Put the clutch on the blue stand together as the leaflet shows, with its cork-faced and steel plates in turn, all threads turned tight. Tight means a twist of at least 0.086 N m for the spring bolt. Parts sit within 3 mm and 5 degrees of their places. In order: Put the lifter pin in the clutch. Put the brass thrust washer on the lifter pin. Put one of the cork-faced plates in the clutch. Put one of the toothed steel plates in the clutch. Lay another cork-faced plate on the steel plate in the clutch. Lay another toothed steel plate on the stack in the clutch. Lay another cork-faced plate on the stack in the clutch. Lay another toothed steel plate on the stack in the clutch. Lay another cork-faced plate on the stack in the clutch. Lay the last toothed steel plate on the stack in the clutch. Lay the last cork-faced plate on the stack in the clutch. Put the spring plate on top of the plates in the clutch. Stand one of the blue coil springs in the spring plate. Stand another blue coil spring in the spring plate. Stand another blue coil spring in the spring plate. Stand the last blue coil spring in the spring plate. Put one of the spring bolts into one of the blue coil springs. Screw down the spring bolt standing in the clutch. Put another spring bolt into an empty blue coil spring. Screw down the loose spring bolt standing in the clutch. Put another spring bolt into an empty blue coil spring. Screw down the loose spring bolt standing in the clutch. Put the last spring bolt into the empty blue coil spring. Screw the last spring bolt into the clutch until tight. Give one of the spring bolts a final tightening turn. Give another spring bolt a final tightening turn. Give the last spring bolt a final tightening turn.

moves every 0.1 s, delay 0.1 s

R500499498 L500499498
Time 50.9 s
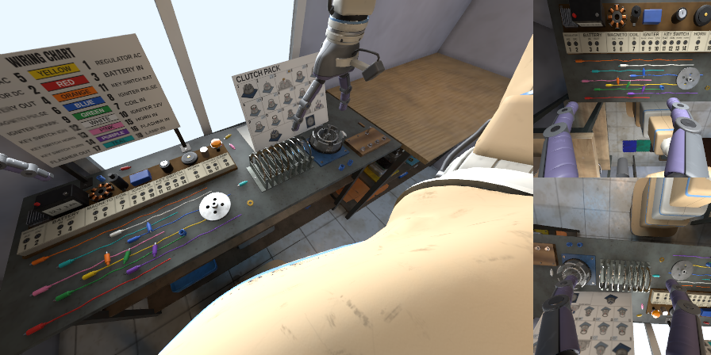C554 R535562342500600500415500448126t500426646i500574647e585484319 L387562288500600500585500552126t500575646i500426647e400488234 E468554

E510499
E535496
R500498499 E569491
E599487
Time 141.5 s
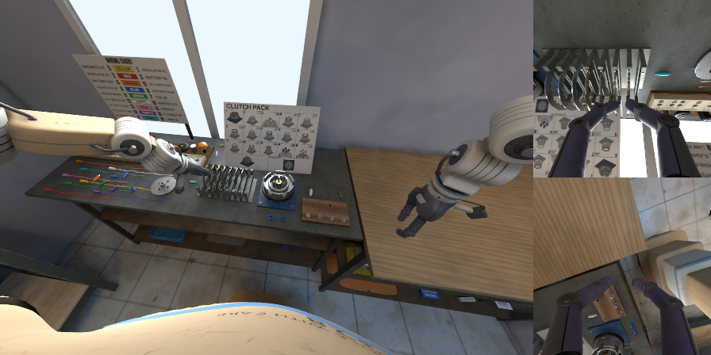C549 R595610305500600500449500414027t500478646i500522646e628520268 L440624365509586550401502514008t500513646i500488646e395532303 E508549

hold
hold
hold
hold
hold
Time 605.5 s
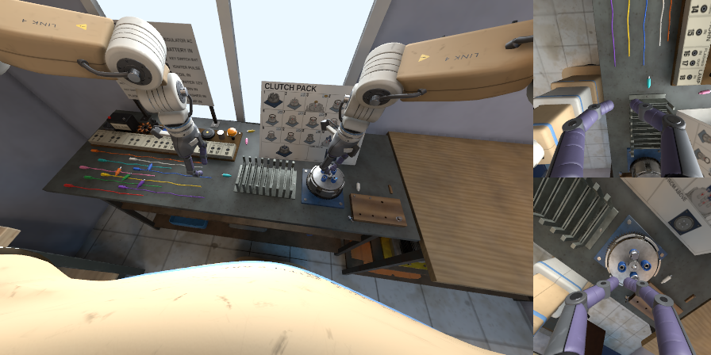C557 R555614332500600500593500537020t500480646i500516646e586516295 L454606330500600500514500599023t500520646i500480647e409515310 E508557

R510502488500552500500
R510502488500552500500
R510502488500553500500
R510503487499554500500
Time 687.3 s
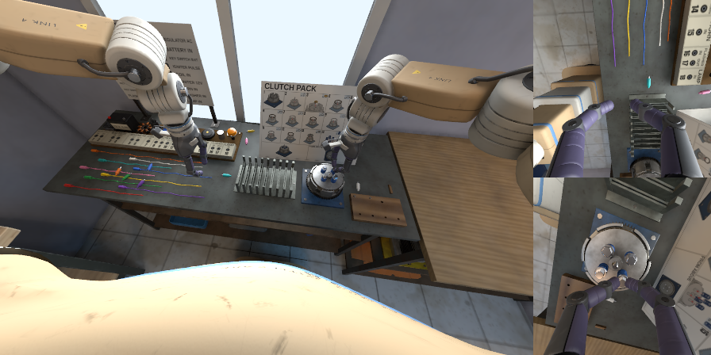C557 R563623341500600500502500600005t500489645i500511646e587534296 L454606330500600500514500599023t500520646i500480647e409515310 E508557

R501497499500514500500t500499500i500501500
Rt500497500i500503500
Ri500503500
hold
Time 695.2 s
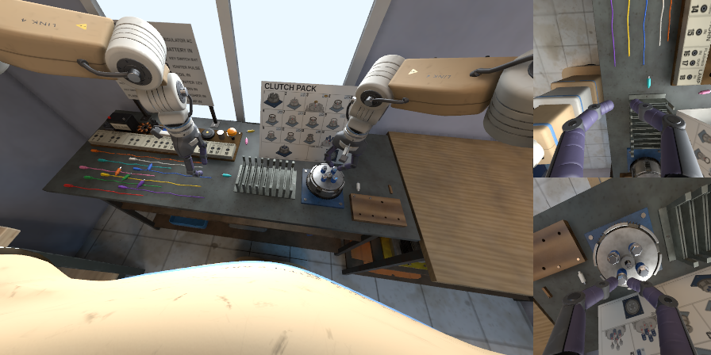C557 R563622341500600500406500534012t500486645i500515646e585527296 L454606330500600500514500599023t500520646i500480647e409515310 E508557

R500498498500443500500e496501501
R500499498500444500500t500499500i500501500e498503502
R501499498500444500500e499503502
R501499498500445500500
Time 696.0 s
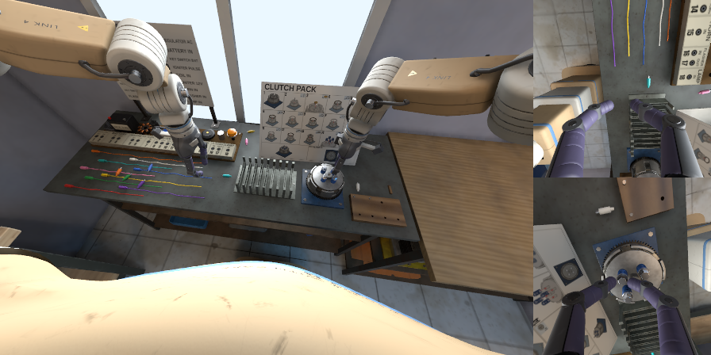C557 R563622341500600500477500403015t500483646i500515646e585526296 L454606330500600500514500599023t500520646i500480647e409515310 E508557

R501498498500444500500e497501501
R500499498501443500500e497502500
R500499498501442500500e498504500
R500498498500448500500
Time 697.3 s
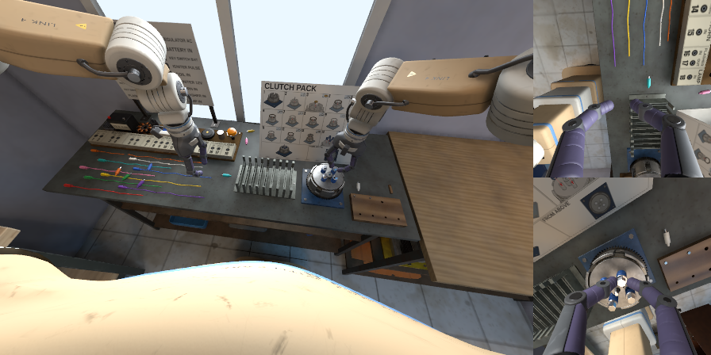C557 R563623341500600500581500441010t500487647i500513647e585527296 L454606330500600500514500599023t500520646i500480647e409515310 E508557

Rt500508497i500490496
Rt500520491i500474486
Rt500530483i500462474
Rt500532480i500459470
R500499498500504500500i500459470
R500499498500523500500
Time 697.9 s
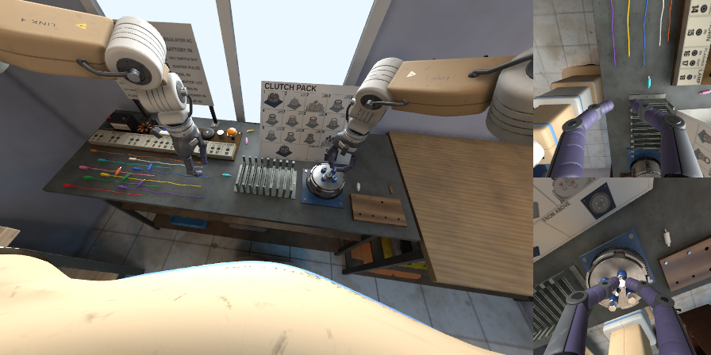C557 R563623341500600500580500440005t500489646i500511646e585527296 L454606330500600500514500599023t500520646i500480647e409515310 E508557

R500499498500543500500t500530481
R501499498500553500500
R501498498501556500500
R500499498501554500500
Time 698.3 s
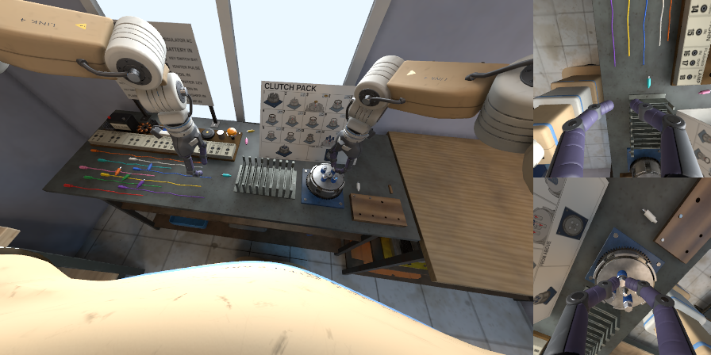C557 R563623341500600499530499404005t500489646i500511646e585530296 L454606330500600500514500599023t500520646i500480647e409515310 E508557

R500499498501555500500
R500499498500555501500e498505500
R501499498500556501500
R500499498500554500500e496501501
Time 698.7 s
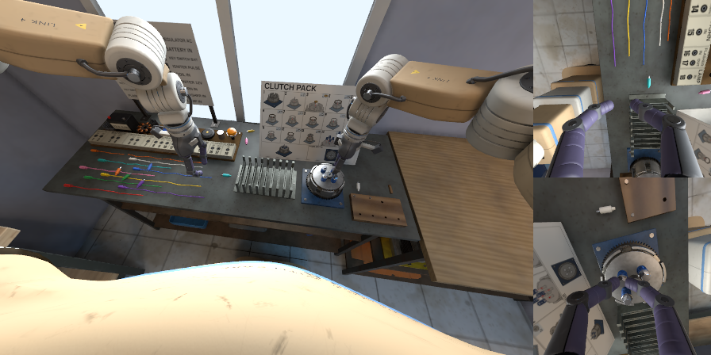C557 R563623341500600500441499419005t500489646i500511646e586534296 L454606330500600500514500599023t500520646i500480647e409515310 E508557

R500498498500554500500
R500498498501555499500e497500500
R501499498500556500500e497498501
R501499498500555500500
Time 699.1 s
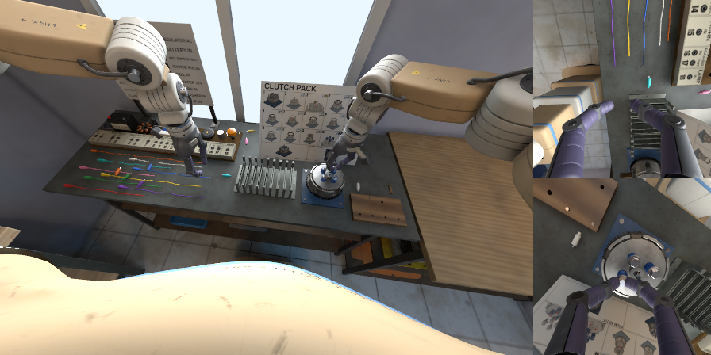C557 R563623341500600500401500487005t500489646i500511646e586534296 L454606330500600500514500599023t500520646i500480647e409515310 E508557

R501499498500555500500e497502502
R501498498500556499500e495499501
R501498498500556499500e495499501
R501499498500556500500e497502501
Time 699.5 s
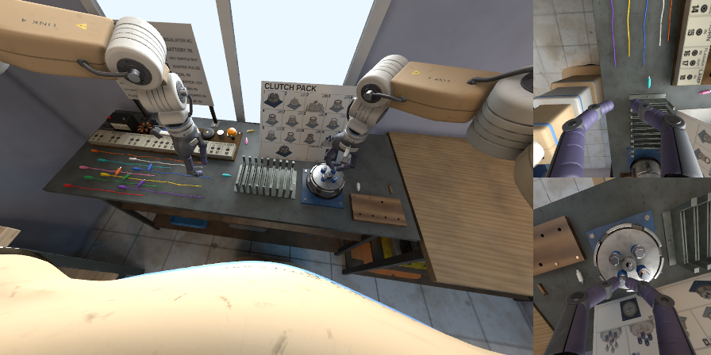C557 R563623341500600500423500564005t500489646i500511646e586534296 L454606330500600500514500599023t500520646i500480647e409515310 E508557

R501499498500554500500e496501501
R501499498500554500500e496499501
R501499498500552500500
R501498498500533500500
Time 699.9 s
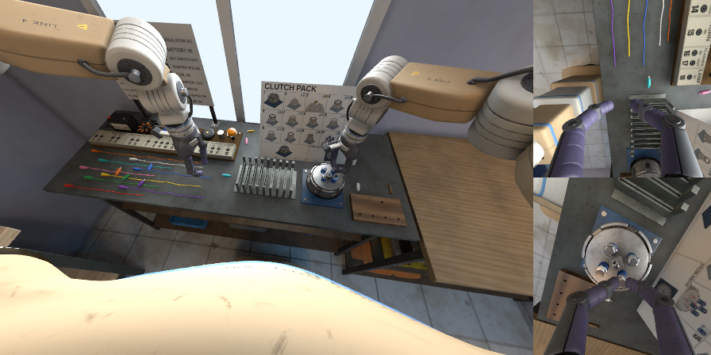C557 R563623341500600501492499600005t500489646i500511646e587534296 L454607330500600500514500599023t500520646i500480647e409515310 E508557

hold
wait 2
Rt500516492i500476488
Rt500499500i500499500
Rt500498500i500502500
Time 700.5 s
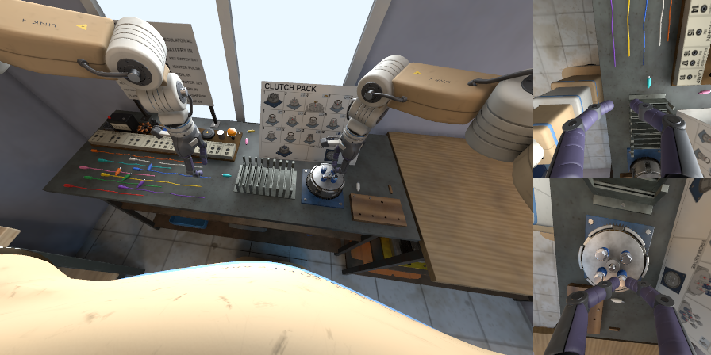C557 R563623341500600501502499600006t500488646i500511647e587535296 L454607330500600500514500599023t500520646i500480647e409515310 E508557

R501498498t500496500i500504500
hold
hold
hold
Ri500501500
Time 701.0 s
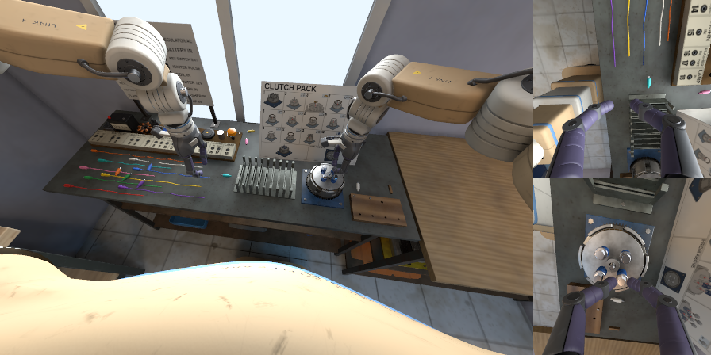C557 R563623341500600500502500600014t500484646i500515647e587534296 L454607330500600500514500599023t500520646i500480647e409515310 E508557

R500498498500489500500e495494501
R500496498500468500500
R501496498500453500500
R500497498500447500500
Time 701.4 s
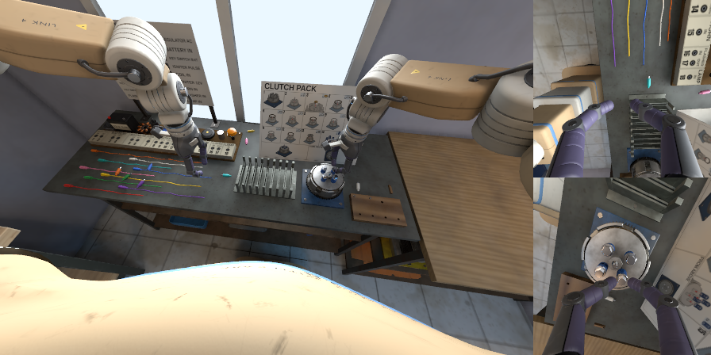C557 R563622341500600500462500592015t500484646i500516647e586531296 L454606330500600500514500599023t500520646i500480647e409515310 E508557

R500498498500448500500
R500499497500447500500
R501499498500447500500
R501498498500446500500
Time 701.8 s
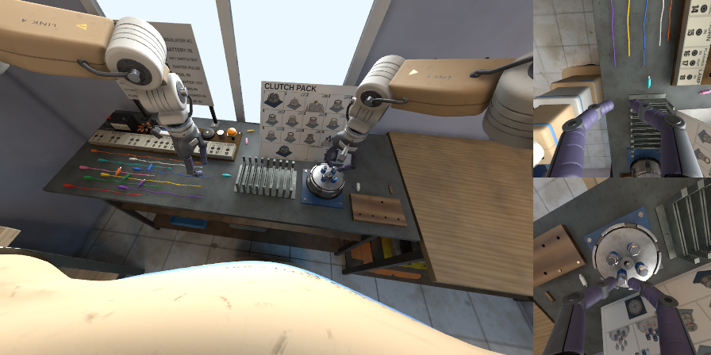C557 R563622341500600500412500548015t500484646i500516647e585528296 L454606330500600500514500599023t500520646i500480647e409515310 E508557

R501498498500447500500e497500501
R500499498500448500500
R501499498500448500500e497502501
R500498498501446500500e499503500
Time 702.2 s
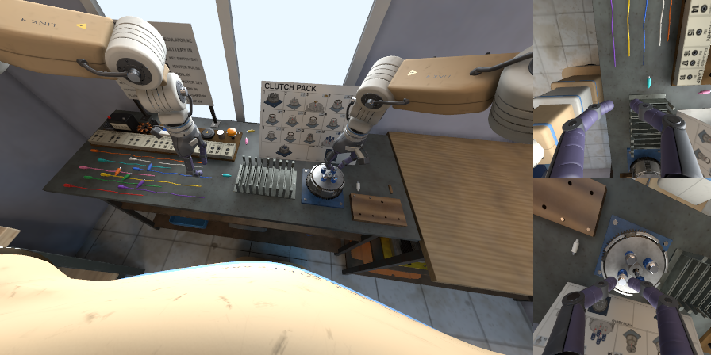C557 R563622341500600500407500463015t500484646i500516647e584526296 L454606330500600500514500599023t500520646i500480647e409515310 E508557

R501499498500446500500
R501499498500447500500e497502501
R500498498500448500500e499504502
R501499498500447500500
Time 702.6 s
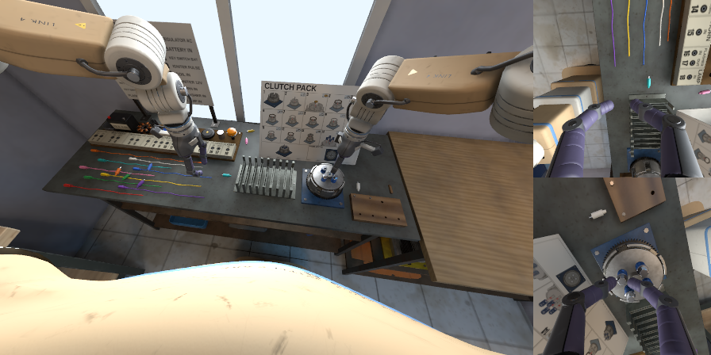C557 R563622341500600500461500408015t500484646i500516647e585526296 L454606330500600500514500599023t500520646i500480647e409515310 E508557

R501499498500459500500e497502501
R500498498501480500500
hold
hold
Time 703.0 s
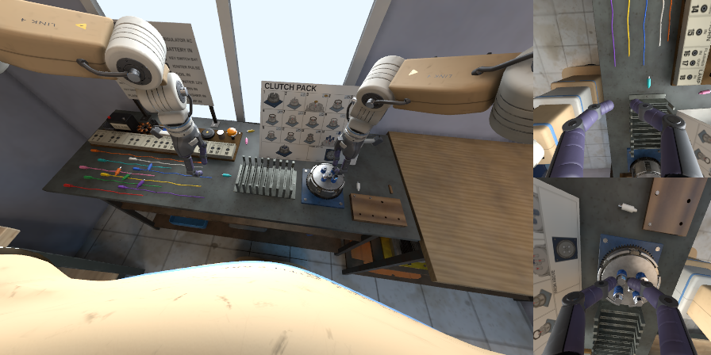C557 R563622341500600500498500400015t500484646i500516647e585526296 L454606330500600500514500599023t500520646i500480647e409515310 E508557

hold
R500501499500500500500
R500503499t500505500i500495500
hold
Rt500505500i500495500
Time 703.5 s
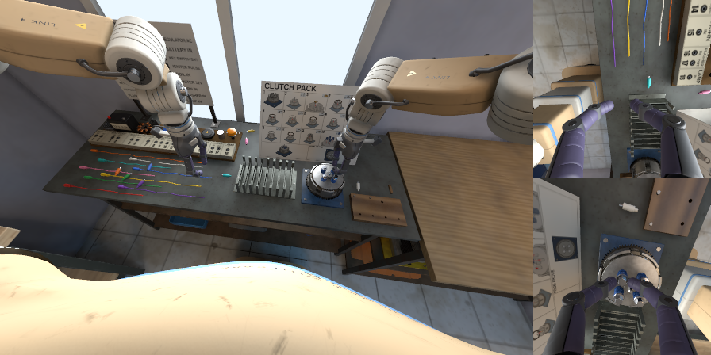C557 R563623341500600500498500400011t500486646i500514647e584527296 L454606330500600500514500599023t500520646i500480647e409515310 E508557

Rt500501499i500498499
R501499498t500512494i500482491
Rt500523487i500467479
R501499498500502500500t500530481i500458470
R501498498500516500500i500460472
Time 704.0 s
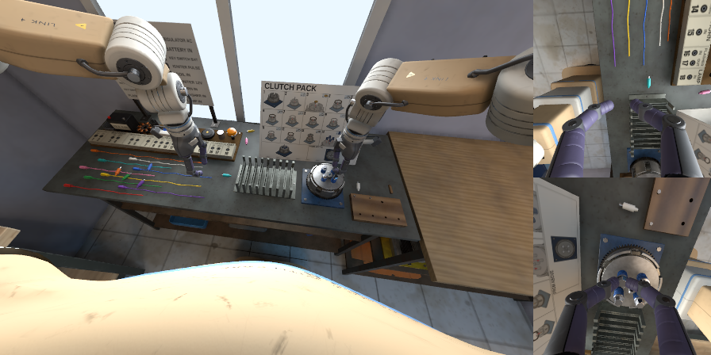C557 R563623341500600500498500400006t500488645i500511646e584527296 L454606330500600500514500599023t500520646i500480647e409515310 E508557

R501498498500532500500t500528483
R501498498500540500500
R501498498500541500500
R500498498500540500500
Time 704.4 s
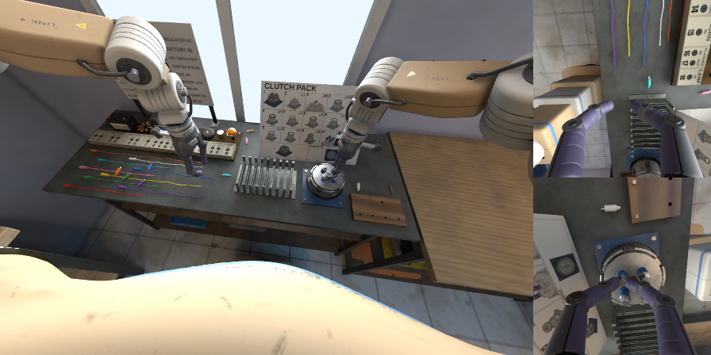C557 R563623341500600500454500411005t500489645i500511646e585530296 L454606330500600500514500599023t500520646i500480647e409515310 E508557

R500498498501538500500
R500498498501524500500
hold
hold
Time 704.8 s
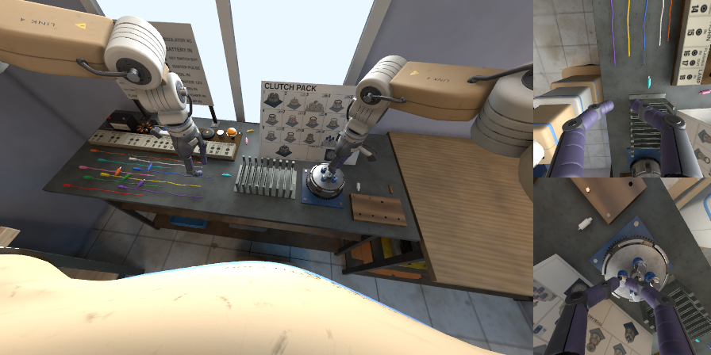C557 R563623341500600500420500439005t500489645i500511646e586532296 L454606330500600500514500599023t500520646i500480647e409515310 E508557

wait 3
R500497498
hold
hold
R500497498500516500500
R500497498500532500500
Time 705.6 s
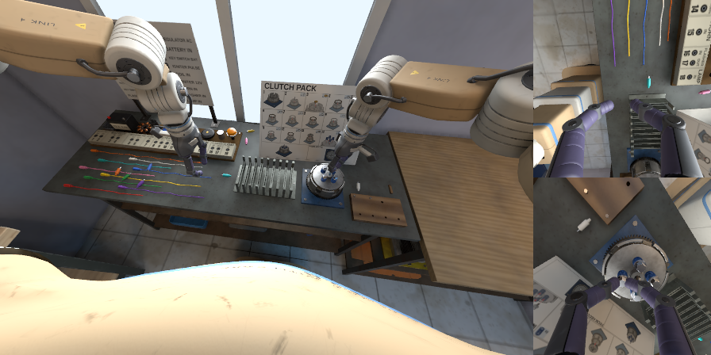C557 R563623341500600500419500441005t500489645i500511646e586533296 L454606329500600500514500599023t500520646i500480647e409515310 E508557

R500497498500538500500e496502501
R500497498500535500500
R499497498500522499500
hold
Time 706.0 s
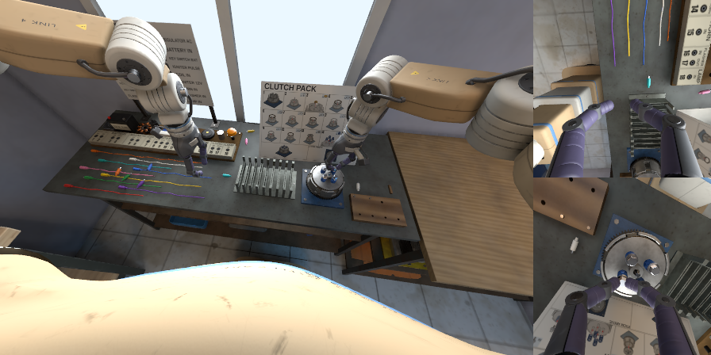C557 R563624341499600500401499488005t500489645i500511646e586534296 L454607330500600500514500599023t500520646i500480647e409515310 E508557

hold
R500497498501500500500
hold
hold
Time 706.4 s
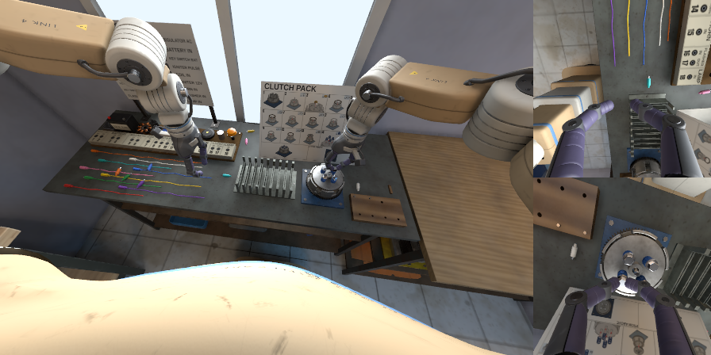C557 R563624341500600500400500491005t500489645i500511646e586534296 L454607330500600500514500599023t500520646i500480647e409515310 E508557

R500497498500510500500
R500497498500518500500e496498500
R500497498500514500500
hold
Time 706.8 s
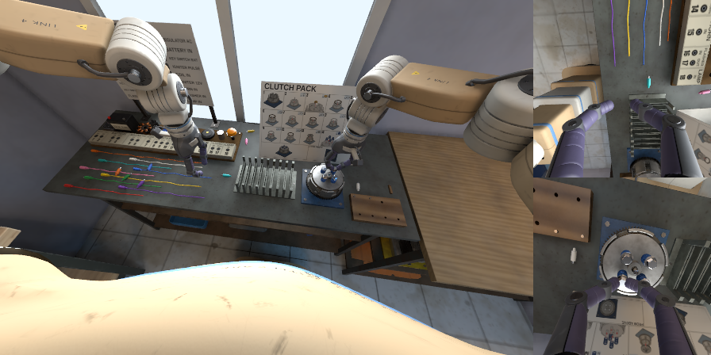C557 R563623341500600500400500506005t500489645i500511646e586534296 L454606330500600500514500599023t500520646i500480647e409515310 E508557

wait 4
R499496498
hold
hold
Rt500515493i500477489
R500494498t500501500i500499500
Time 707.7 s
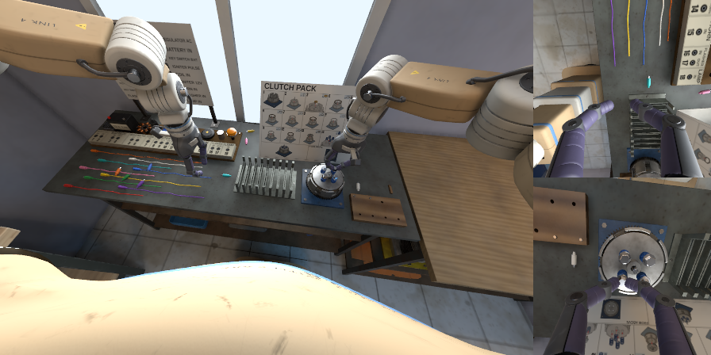C557 R563623341500600500400500508005t500489645i500511646e586534296 L454606329500600500514500599023t500520646i500480647e408515310 E508557

R499485498t500498500i500502500
R498477498500498500500t500498499i500502499e496482500
R497482498500486500500t500497500i500503500e493481500
R495491498500472500500t500497501i500503501
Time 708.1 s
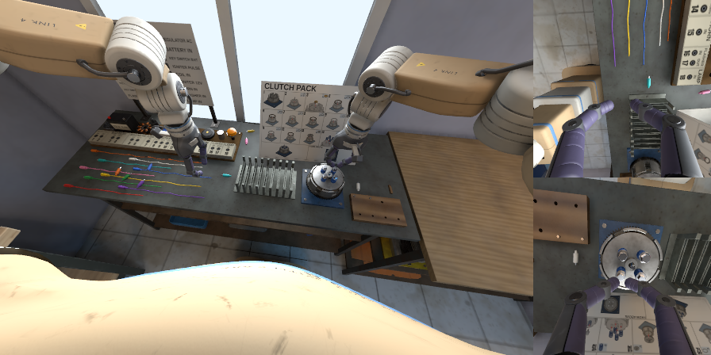C557 R562617342500600500400500504009t500487645i500512645e586527296 L454606330500600500514500599023t500520646i500480647e409515310 E508557

R493496499500462500500
R493498499500456500500t500498501i500502501
R492499499500454500500
R491500499501452500500
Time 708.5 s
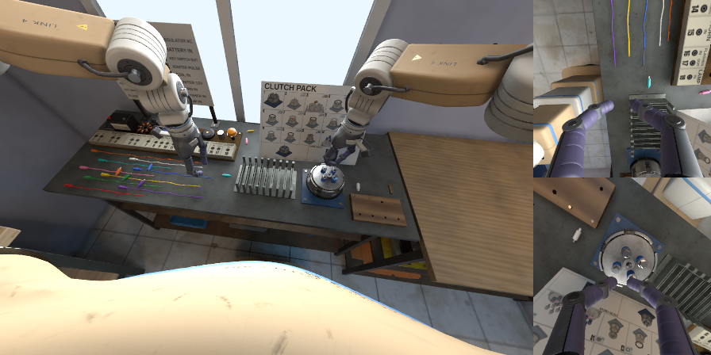C557 R559616342500600500414499448014t500484646i500515647e582524296 L454607330500600500514500599023t500520646i500480647e409515310 E508557

R492500499501456500500i500501500
R494501499500458500500
R496501499500464500500e490504501
R497501499501471500500e495507501
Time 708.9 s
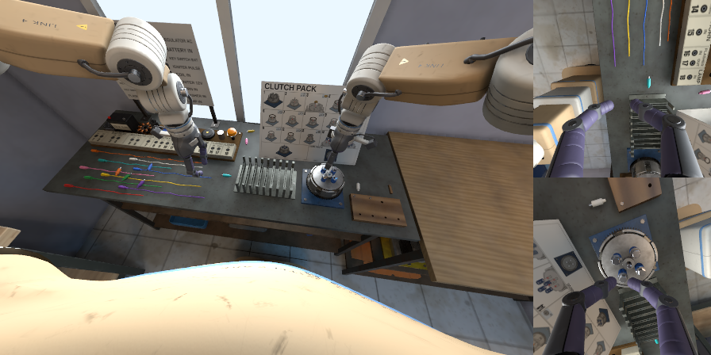C557 R556617342500600500462500407015t500484646i500516647e578523297 L454607330500600500514500599023t500520646i500480647e409515310 E508557

R497507499501484500500
R497512499500495500500
R498509498
hold
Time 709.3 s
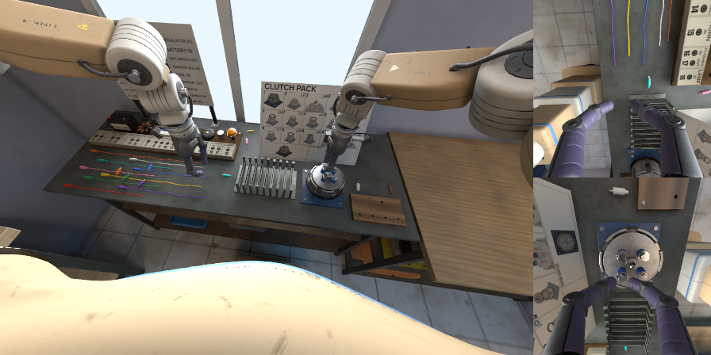C557 R554621343500600500482500402015t500484646i500516647e576527297 L454607330500600500514500599023t500520646i500480647e409515310 E508557

hold
hold
R501499498
hold
R502501498
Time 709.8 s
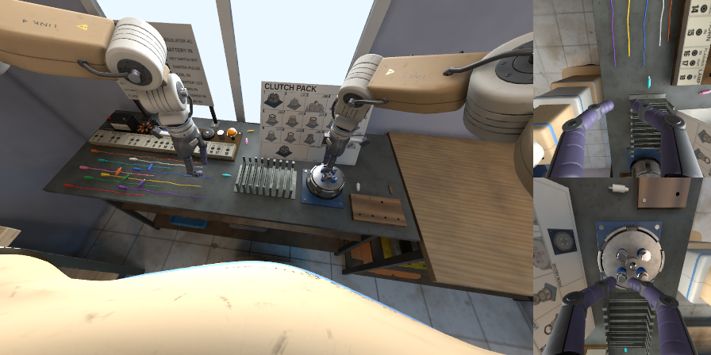C557 R554621343500600500482500402015t500484646i500516647e577527297 L454607330500600500514500599023t500520646i500480647e409515310 E508557

hold
hold
hold
R501501498500499500500
R501504498t500505500i500495500
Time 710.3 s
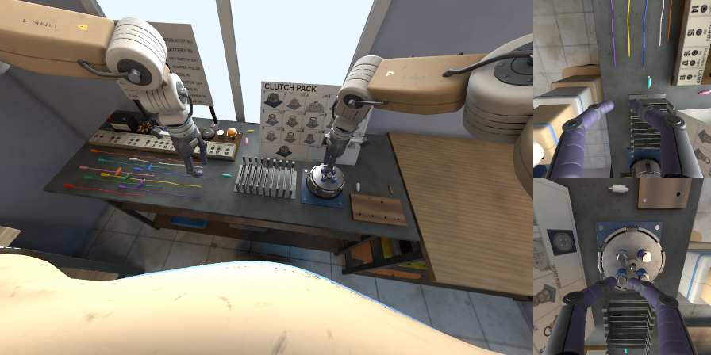C557 R555622343500600500482500402015t500484646i500516647e577527297 L454607330500600500514500599023t500520646i500480647e409515310 E508557

R501503498
Rt500505500i500495500
Rt500501500i500499500
Rt500512495i500482492
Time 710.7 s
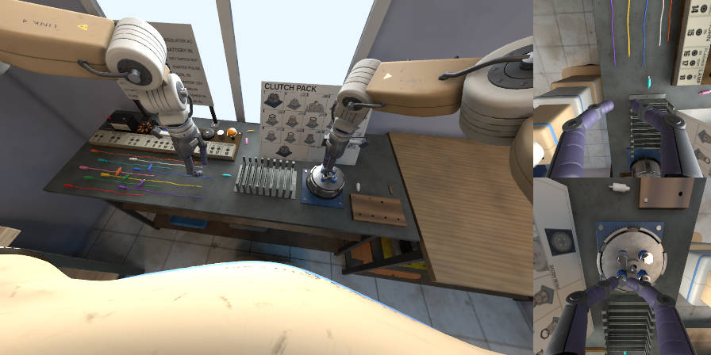C557 R555623343500600500483500402008t500488646i500512647e576528297 L454607330500600500514500599023t500520646i500480647e409515310 E508557

Rt500523487i500467480
R501499498501502500500t500531480i500458469
R501499498501516500500t500530481i500459470
R501498498500532500500
R501498498500540501500
R501498498500541500500
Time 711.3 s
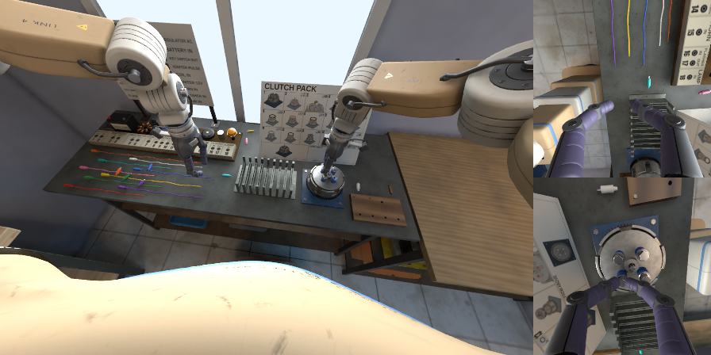C557 R555624343500600500453500412005t500489645i500511646e578530297 L454607330500600500514500599023t500520646i500480647e409515310 E508557

R501498498500541500500
R501498498500538500500
R501498498501524500500
hold
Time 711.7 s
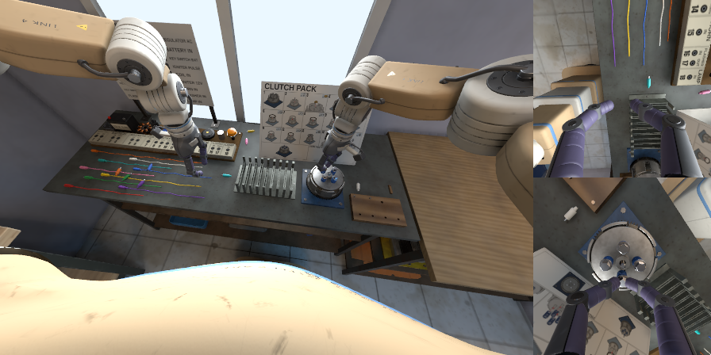C557 R555624342499600500413499450005t500489645i500511646e578533297 L454607330500600500514500599023t500520646i500480647e409515310 E508557

hold
R501498498500500500500
hold
hold
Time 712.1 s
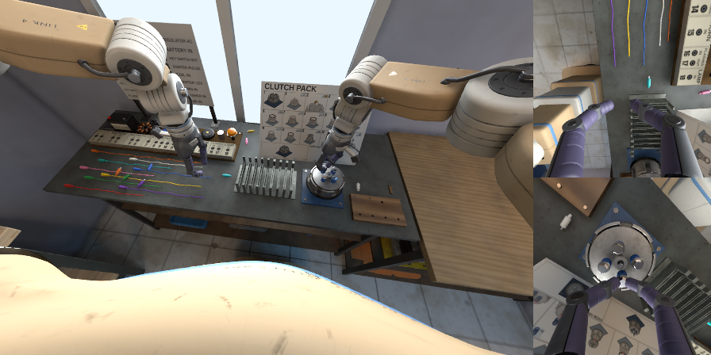C557 R555624342499600500412499453005t500490645i500511646e578533297 L454607330500600500514500599023t500520646i500480647e409515310 E508557

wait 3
R501497498
hold
hold
R501497498500517500500
R501497498500533500500
R501497498500539499500e495503499
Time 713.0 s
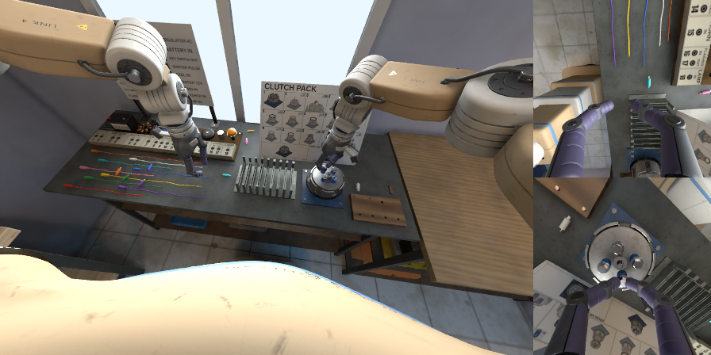C557 R555624342499600500405499468005t500490645i500511646e578535297 L454607330500600500514500599023t500520646i500480647e409515310 E508557

R501497498500538499500
R501497498501524500500
R501497498501509500500
hold
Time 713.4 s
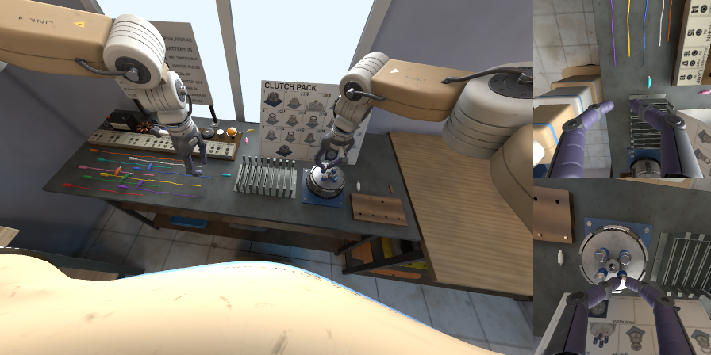C557 R555623342499600500400499510005t500490645i500511646e579535297 L454606330500600500514500599023t500520646i500480647e409515310 E508557

hold
R501497498500510500500e494497501
R501497498500518500500
R501498498500513500500
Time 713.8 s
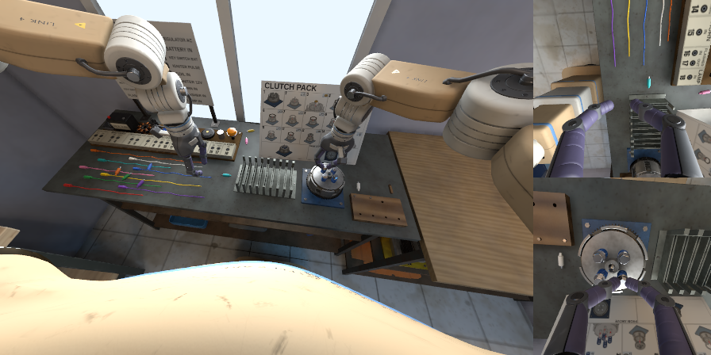C557 R555624342499600500402499520005t500489645i500511646e578535297 L454607330500600500514500599023t500520646i500480647e409516310 E508557

hold
hold
R501497498t500522488i500466480
R501495498t500508497i500487495
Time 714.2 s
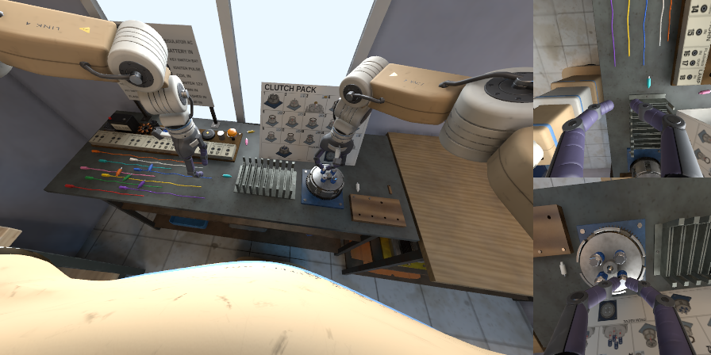C557 R555624343499600500404499527005t500489645i500511646e578536297 L454607330500600500514500599023t500520646i500480647e409516310 E508557

R501487498t500499500i500501500e498489499
R500479496500499500500t500497500i500503500e500480499
R499482488500490499500t500495500i500505500e506482499
R498490481500481500500t500495501e513486498
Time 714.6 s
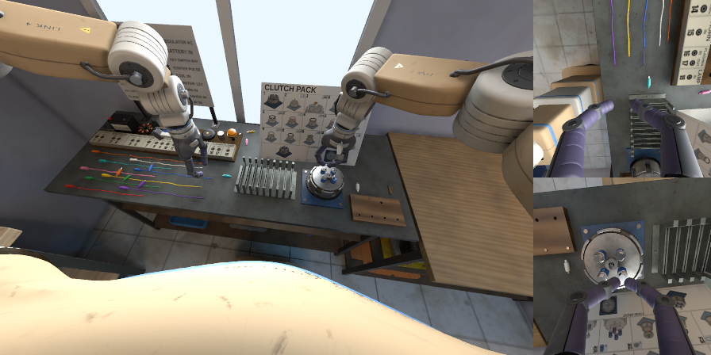C557 R554619341500600501402500521010t500487645i500513646e580529297 L454608330500600500514500599023t500520646i500480647e409516310 E508557

R499498479500477500500i500503500
R499503482499479500500
R499509487499487500500t500499500
R499512493
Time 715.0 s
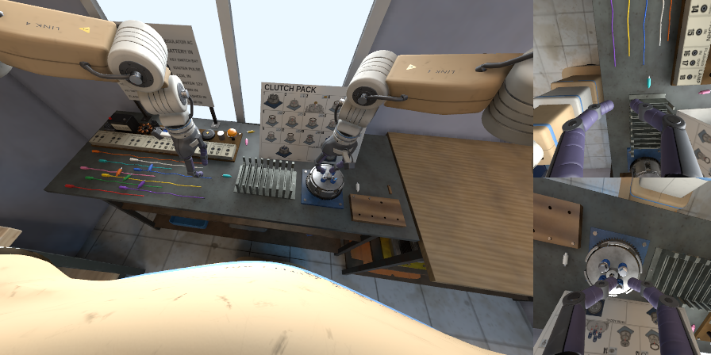C557 R554620335500600500400500493015t500484646i500516646e585527296 L454607330500600500514500599023t500520646i500480647e409516310 E508557

R500509496500499500500t500499500
hold
hold
hold
R500502498
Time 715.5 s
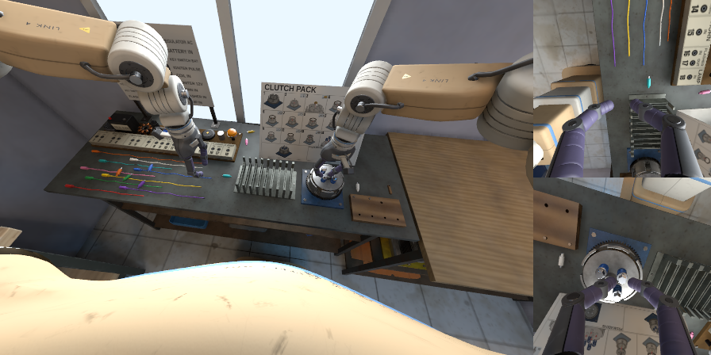C557 R553622334500600500400500492016t500484646i500516646e585529296 L454608330500600500514500599023t500520646i500480647e409516310 E508557

R501505497500499501500t500505500i500496500
hold
R501500498500500500500t500505500i500496500
Rt500501500i500499500
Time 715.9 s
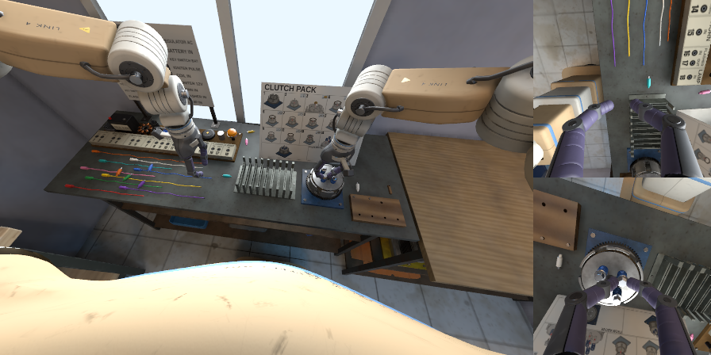C557 R554624333500600500400500492010t500487646i500514647e586530296 L454608330500600500514500599023t500520646i500480647e409516310 E508557

Rt500511495i500483493
Rt500522488i500468482
R500499499500502500500t500530481i500459471
R500498499500513500500
R500498499500523500500t500529482i500460471
